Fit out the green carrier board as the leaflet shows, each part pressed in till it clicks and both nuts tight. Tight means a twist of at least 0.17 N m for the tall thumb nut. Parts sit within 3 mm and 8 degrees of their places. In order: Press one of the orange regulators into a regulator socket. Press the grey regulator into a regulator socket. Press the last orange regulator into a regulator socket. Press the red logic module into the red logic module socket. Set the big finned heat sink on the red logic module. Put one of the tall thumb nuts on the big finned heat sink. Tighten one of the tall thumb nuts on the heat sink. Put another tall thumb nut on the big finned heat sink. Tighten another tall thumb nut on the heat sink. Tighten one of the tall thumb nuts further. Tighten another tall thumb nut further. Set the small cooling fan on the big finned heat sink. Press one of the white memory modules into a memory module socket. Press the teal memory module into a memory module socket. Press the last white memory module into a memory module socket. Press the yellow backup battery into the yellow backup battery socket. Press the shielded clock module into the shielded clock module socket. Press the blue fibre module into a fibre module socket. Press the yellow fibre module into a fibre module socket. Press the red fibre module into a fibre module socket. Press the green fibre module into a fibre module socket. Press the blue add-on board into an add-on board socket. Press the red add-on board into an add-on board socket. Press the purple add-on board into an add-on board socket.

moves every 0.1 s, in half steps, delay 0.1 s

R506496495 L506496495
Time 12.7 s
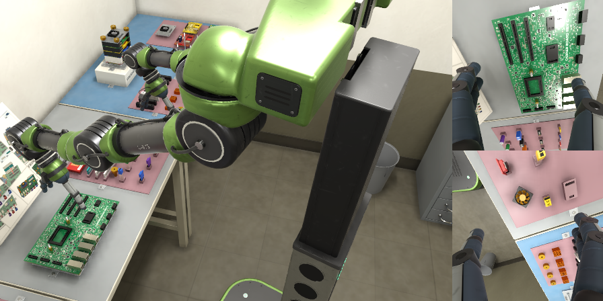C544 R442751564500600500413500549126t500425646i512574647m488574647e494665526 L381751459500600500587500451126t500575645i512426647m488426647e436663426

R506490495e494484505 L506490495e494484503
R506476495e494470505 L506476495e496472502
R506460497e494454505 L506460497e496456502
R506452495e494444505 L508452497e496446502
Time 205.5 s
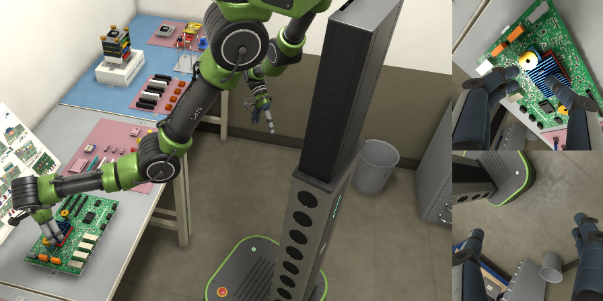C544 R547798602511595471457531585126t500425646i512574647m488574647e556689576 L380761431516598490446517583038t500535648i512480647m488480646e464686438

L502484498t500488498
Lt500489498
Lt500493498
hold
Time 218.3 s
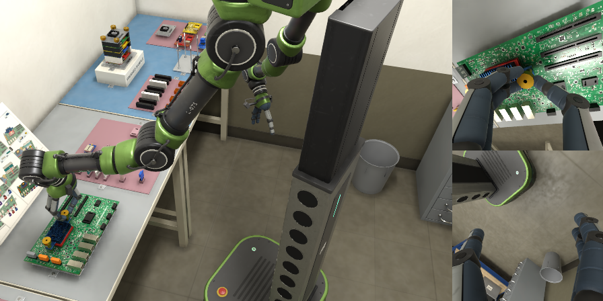C544 R548798602511595471457531585126t500425646i512574647m488574647e556689576 L381763453488598487565517574011t500515644i512486646m488486646e460684447

L502496498500518500500
L502496498500516500500
L502496498500514500500
L502496498500514500500
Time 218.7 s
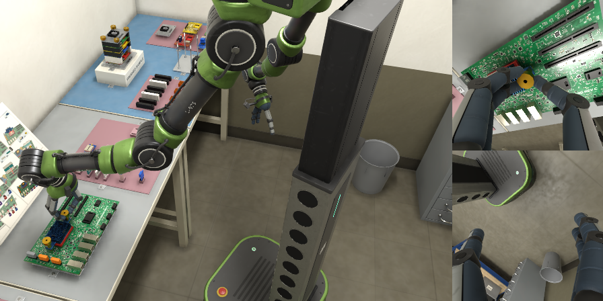C544 R548798602511595471457531585126t500425646i512574647m488574647e556689576 L381763453487599489573517566011t500515644i512486646m488486646e460684447

L502496498500514500500
L502496498500514500500
L502496498500514500500
L502496498500514500500
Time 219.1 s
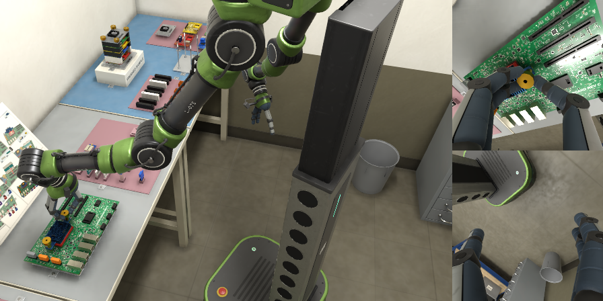C544 R548798602511595471457531585126t500425646i512574647m488574647e556689576 L381763452486599490578517560011t500515644i512486646m488486646e459684447

L502496498500514500500
L502496498500516500500
L502496498500524500500
L502496498500532500500
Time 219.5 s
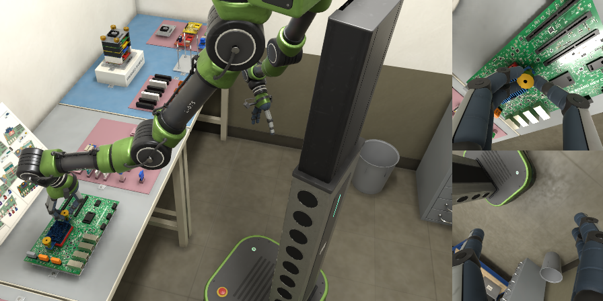C544 R548798602511595471457531585126t500425646i512574647m488574647e556689576 L381763452486599491583517553011t500515644i512486646m488486646e459683448

L502496498500538502500
L502496498498540502500
L502496498498542500500
L502496498500542500500t500470482i500528485
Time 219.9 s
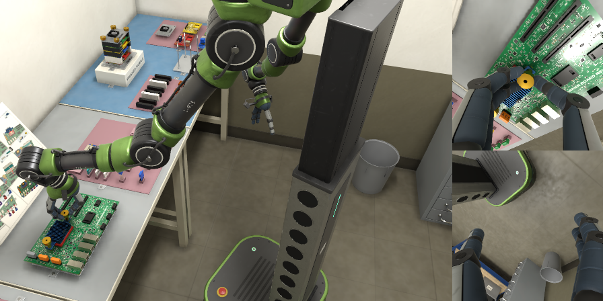C544 R548798602511595471457531585126t500425646i512574647m488574647e556689576 L381763452484598494592517535011t500515644i512486646m488486646e458683448

L502496498500542500500
L502496498500542500500
L502496498500542500500
L502496498500540500500
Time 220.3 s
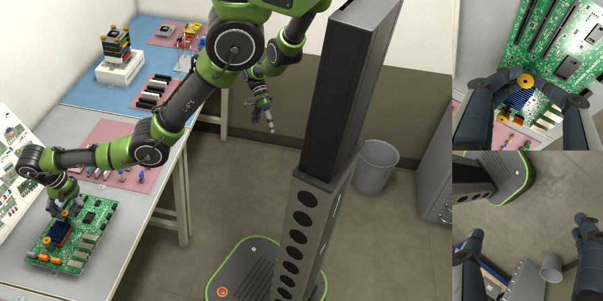C544 R548798602511595471457531585126t500425646i512574647m488574647e556689576 L381763452483598498598517512011t500515644i512486646m488486646e458683449

L502496498500532500500
L502496498498522500500
L502496498498516500500
L502498500500494500500
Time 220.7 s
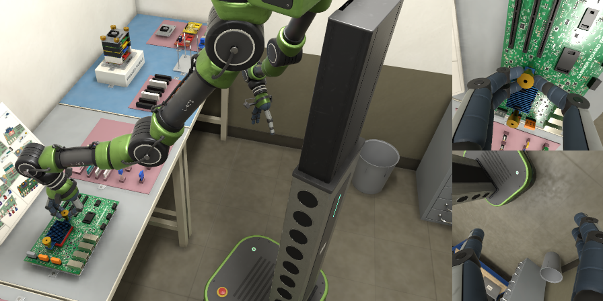C544 R547798602511595471457531585126t500425646i512574647m488574647e556689576 L381763452483599502598517493011t500515644i512486646m488486646e457682449

hold
hold
hold
hold
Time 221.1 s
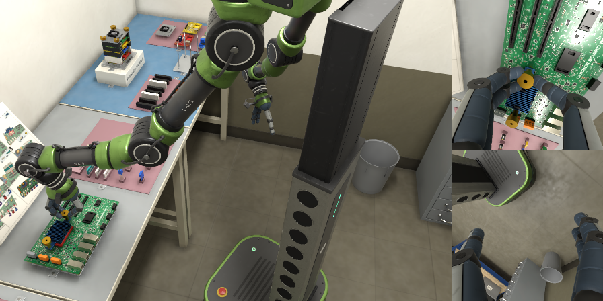C544 R548798602511595471457531585126t500425646i512574647m488574647e556689576 L381763452483599501598517495011t500515644i512486646m488486646e457682449

L502496500500498502500t500484493i500515494m500514494
L502494500500494502500t500500501i500501500m500501500
L502494500500492502500t500501500i500499500m500499500
L502494500500494502500t500502500i500497500m500497500
L502492500499496510500t500502499i500497499m500497499
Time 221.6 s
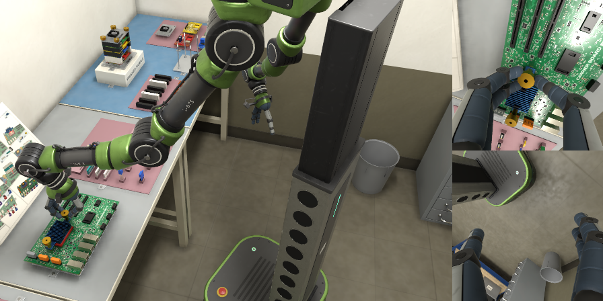C544 R547798602511595471457531585126t500425646i512574647m488574647e556689576 L381763452483598501598517498015t500517645i512484647m488485647e458683449

L504488500500498522500t500505500i500493500m500493500
L506484499501500532500t500507500
L508478497501500536500t500507500
L505466488501502528500t500502500i500498500
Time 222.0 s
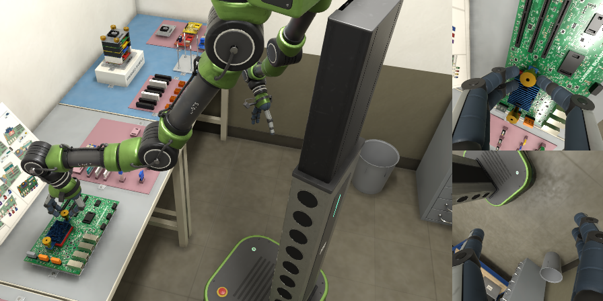C544 R547798602511595471457531585126t500425646i512574647m488574647e556689576 L381761452472596501596528500027t500523645i512479647m488479646e465687449

L499458472500506518500t500499501
L489460441495514512500
L482470413493522509500
L479486403493524493500
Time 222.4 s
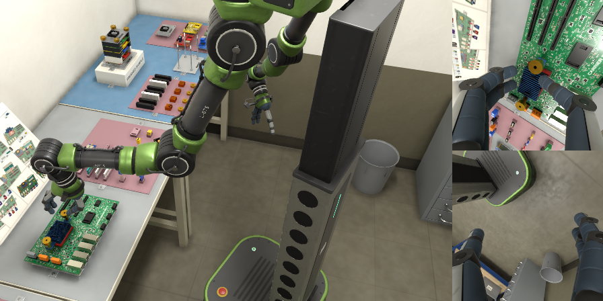C544 R548798602511595471457531585126t500425646i512574647m488574647e556689576 L381755448459591502591541497030t500525646i512477647m488477646e474691447

L480500411494522474500
L482512429497516462500
L485518445499512462500
L490524461499508472500
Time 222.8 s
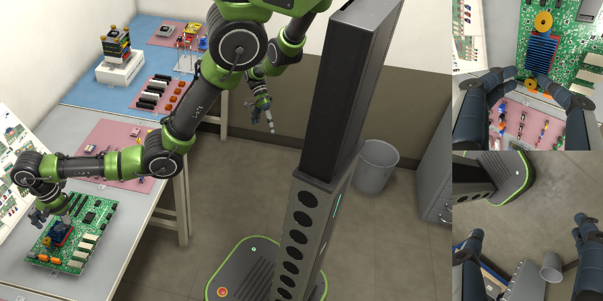C544 R548798602511595471457531585126t500425646i512574647m488574647e556689576 L377754432469595503593531483030t500524646i512477647m488477646e463686442

L498528474498506482500
L503534486
L503532494
L504522500
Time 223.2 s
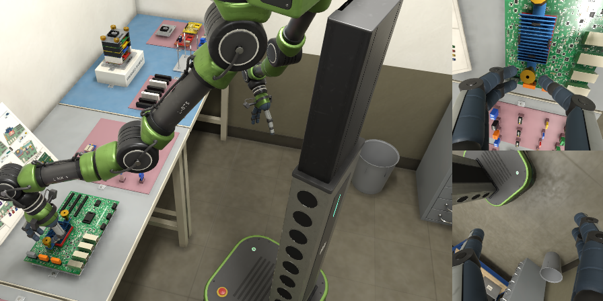C544 R547798602511595471457531585126t500425646i512574647m488574647e556689576 L375760427483598504596518479030t500524646i512477647m488477646e451677439

hold
hold
hold
L502498500
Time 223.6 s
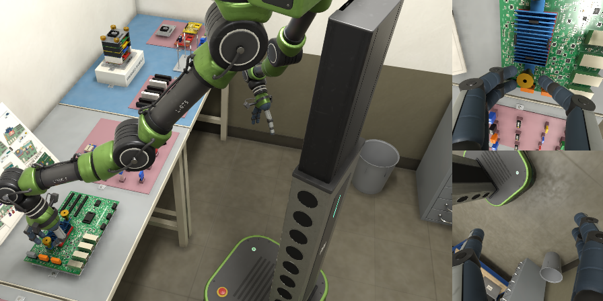C544 R547798602511595471457531585126t500425646i512574647m488574647e556689576 L376763427483598504596518479030t500524646i512477647m488477646e449676439

Lt500495500i500505500m500504500
L502498498500502500500t500494500m500505500
L500498498500506500500t500494500i500505500m500505500
L500500498500512500500t500494500i500505500m500505500
L502500500500518500500t500494500i500505500m500505500
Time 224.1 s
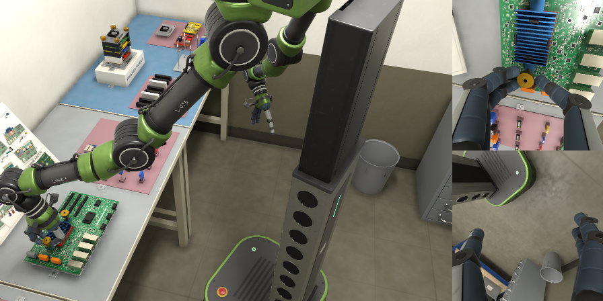C544 R548798602511595471457531585126t500425646i512574647m488574647e556689576 L375763426483598504596518477020t500519646i512481647m488481646e449676439

L502498500500526500500t500499500i500501500m500505500
L502498498500534500500t500492497i500506498m500504498
L502500498500538500500t500479490i500516493m500514494
L502500498500540500500t500473485i500521490m500519491
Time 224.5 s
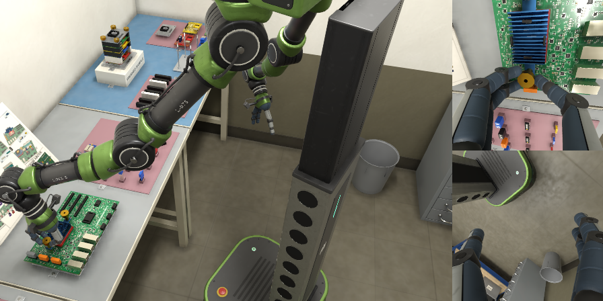C544 R548798602511595471457531585126t500425646i512574647m488574647e556689576 L375763426484598506592517464016t500517646i512483647m488484647e449676440

L500498498500540500500t500472484i500523490m500521490
L500496500500540500500t500470482i500525488m500524488
L500496500500540500500t500468480i500528486m500526487
L502498502500490500500
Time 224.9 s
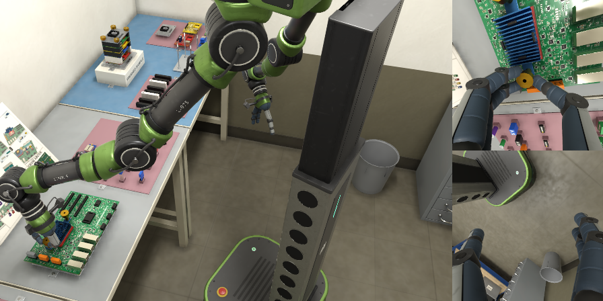C544 R547798602511595471457531585126t500425646i512574647m488574647e556689576 L375763426486599510581517443012t500514644i512484647m488485646e450677440

Li500530485m500525488
L504498504t500469481
hold
hold
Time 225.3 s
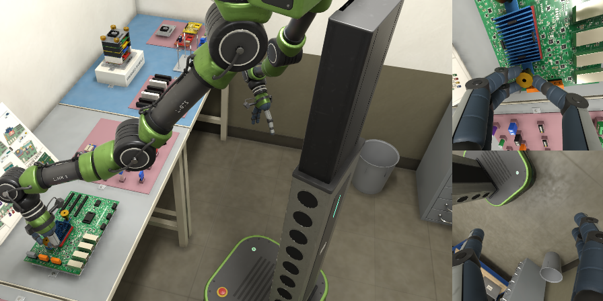C544 R547798601511595471457531585126t500425646i512574647m488574647e556689576 L375763426486599510583517447012t500513644i512483647m488486646e450677440

L502496504500496502500t500482491i500517493m500515494
L501494506498492504500t500498500i500502500m500502500
L501494506498492502500t500501500i500499500m500499500
L503492506500494502500t500501500i500497500m500497500
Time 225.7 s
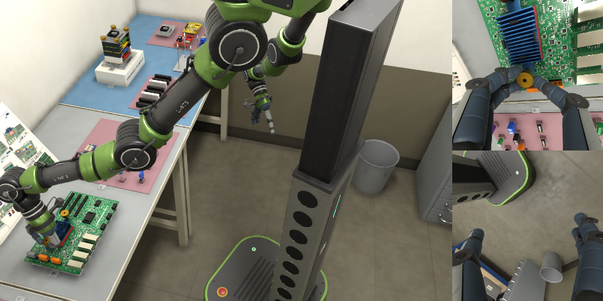C544 R547798601511595471457531585126t500425646i512574647m488574647e556689576 L375763426485598509584517449014t500515644i512483647m488485646e450677440

L502476504t500502499i500496500m500496500
L503458506t500505500i500493500m500493500
L497446516500496504500t500516500i500486500m500484500
L491444533501492506500t500523500i500481500m500479500
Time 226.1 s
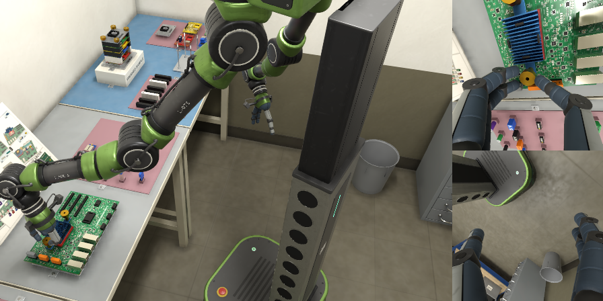C544 R547798602511595471457531585126t500425646i512574647m488574647e556689576 L375759427484598509585518451023t500520645i512479647m488480647e452678441

L478452570501484512500t500517500
L468460607502478518500
L467466640504472520500m500497500
L472470657506470520500
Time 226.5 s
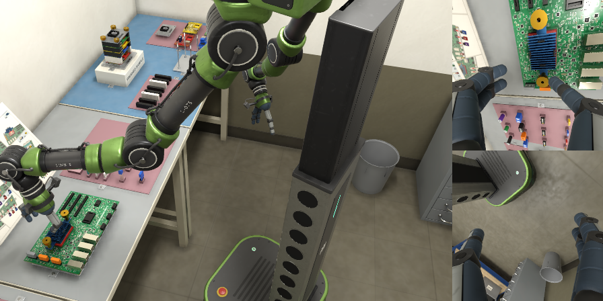C544 R548798601511595471457531585126t500425646i512574647m488574647e556689576 L371751437477597507588524458062t500540645i512461647m488461647e454680445

L485474666510468517500
L497478667511466515500
L513480665513466513500
L525482664515466509500
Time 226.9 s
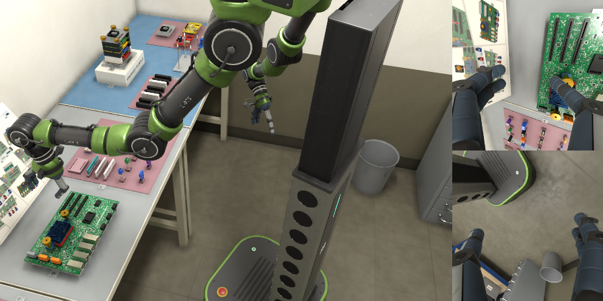C544 R547798602511595471457531584126t500425646i512574647m488574647e556689576 L367746466466594505591535477063t500541645i512460647m488460647e456682455

L541484663514466505500
L553486658514466499500
L566486655514468495500
L578488648513468493500
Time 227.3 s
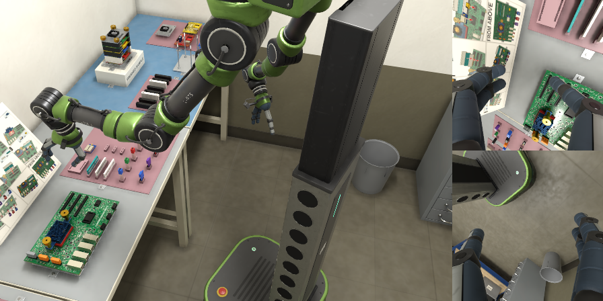C544 R548798602511595471457531585126t500425646i512574647m488574647e556689576 L373743495461592505592539499063t500541645i512460647m488460647e461683464

L589488641513470489500
L599488634513470485500
L608488627510472481500
L617490618508474479500
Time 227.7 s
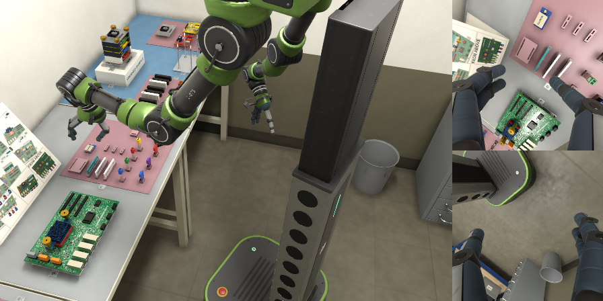C544 R548798602511595471457531584126t500425646i512574647m488574647e556689576 L388741521466594504592533519063t500541645i512460647m488460647e466684472

L624490609506476477500
L630488601504478476500
L635486592502480474500
L636486580499482472500
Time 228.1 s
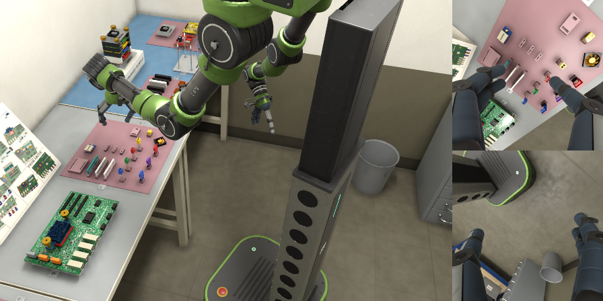C544 R548798602511595470457531584126t500425646i512574647m488574647e556689576 L410740541478597503592520535063t500541645i512460647m488460647e473685478

L624488565500484474500
L607488551498486476500
L581490533498490482500
L558492521499494486500
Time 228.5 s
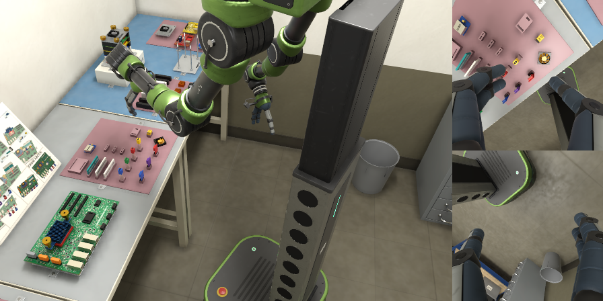C544 R548798602511595470457531584126t500425646i512574647m488574647e556689576 L433738554493600500590506544063t500541645i512460647m488460647e479686481

L533496509
hold
hold
hold
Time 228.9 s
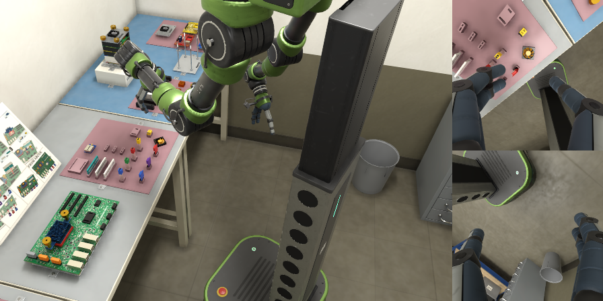C544 R548798602511595470457531584126t500425646i512574647m488574647e556689576 L441737557499600499589502546063t500541645i512460647m488460647e481686482

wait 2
L499498494
hold
L499498494
hold
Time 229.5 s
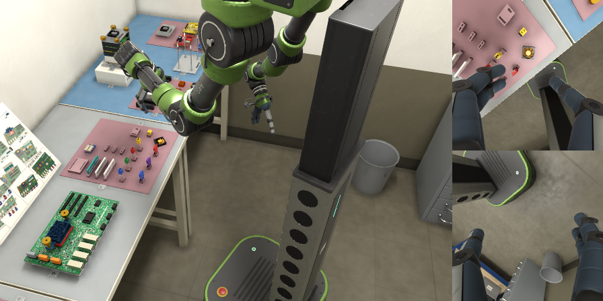C544 R548798602511595470457531584126t500425646i512574647m488574647e556689576 L441737557499600499589501546063t500541645i512460647m488460647e481687482

L500498496
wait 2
R500500498e498502504 L500502496
R500510498e498510504 L500510498e498510502
R500526498e498526504 L502526498e498526502
R502542498e497538506 L502542498e498540502
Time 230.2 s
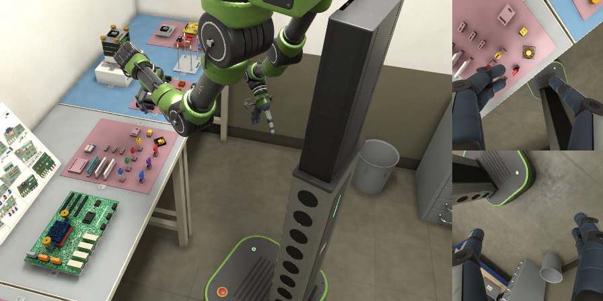C544 R548799602511595471457531585126t500425646i512574647m488574647e556690576 L440738556499600499589501546063t500541645i512460647m488460647e480687482

R502556498e492540519 L502556496e498548502
R502560498e488538527 L500562496e498550502
R500556498e492540519 L500558498e498550502
R500552498e493544513 L500554498e498550502
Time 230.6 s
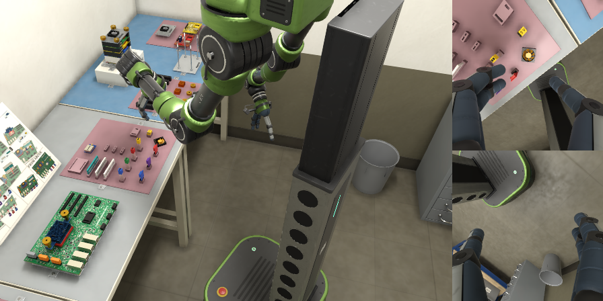C544 R548808602511595470457531584126t500425646i512574647m488574647e555696579 L440747556499600499589501546063t500541645i512460647m488460647e480695482

R500548496e498550502 L502548498e498550502
R502548496e498548504 L502548496e498550502
R502548496e498548504 L502548496e498548502
R502546498e500550500 L500546496e498548502
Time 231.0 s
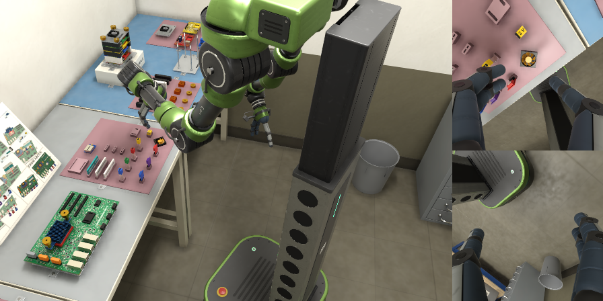C544 R548817602511595470457531584126t500425646i512574647m488574647e555705580 L440756557499600499589501546063t500541645i512460647m488460647e481704482

R500546498e500552498 L500546498e498548502
R500540498e505560484 L500542498e498548502
R500530496e510558475 L502530498e498542502
hold
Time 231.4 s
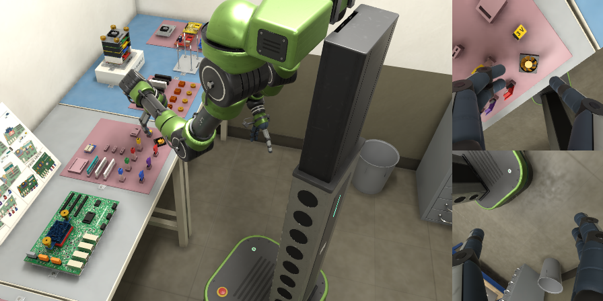C544 R548826602511595470457531584126t500425646i512574647m488574647e555714579 L440765556499600499589501546063t500541645i512460647m488460647e480713482

R502502498
hold
hold
hold
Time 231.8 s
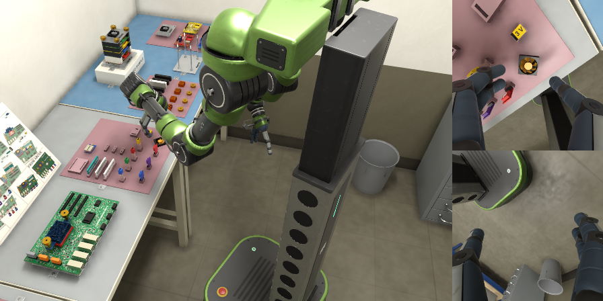C544 R548828602511595470457531584126t500425646i512574647m488574647e556719576 L441766556499600499589501546063t500541645i512460647m488460647e481716482

L500510498
L500522496
L500532496
L500536496502500500500
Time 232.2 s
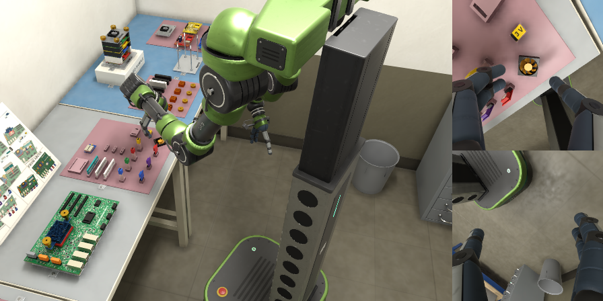C544 R548828602511595470457531584126t500425646i512574647m488574647e556719576 L440768557499600499589501546063t500541645i512460647m488460647e480716482

L500532498
L500526496
L500514498
L502506496
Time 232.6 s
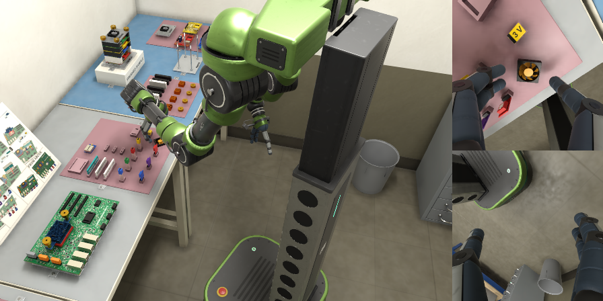C544 R548828602511595470457531584126t500425646i512574647m488574647e556719576 L440774556499600500589501546063t500541645i512460647m488460647e481717482

hold
hold
hold
L502512498t500496501i500504500m500504500
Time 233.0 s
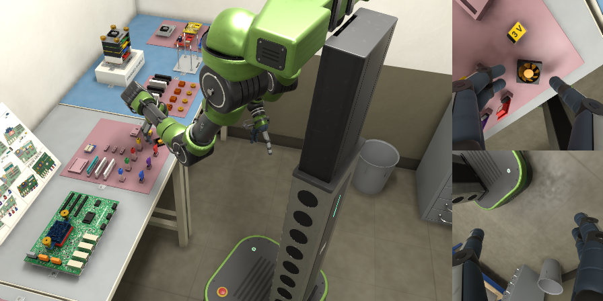C544 R548828602511595470457531584126t500425646i512574647m488574647e556719576 L440775556499600500589501546063t500541645i512460647m488460647e481717482

L502524500500502498500t500495501i500505500m500505500
L502530500t500495500i500505500m500505500
L500524500t500495500i500505500m500505500
L500514498t500495500i500506500m500505500
